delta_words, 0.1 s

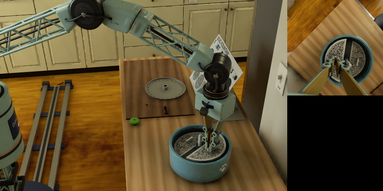R 229 946 1071, 0 100 0, -67 0 74, 7. Base. Camera 1079, -2 55 83, 100 3 0

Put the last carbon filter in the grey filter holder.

R down 10 tipaway 0 close 7
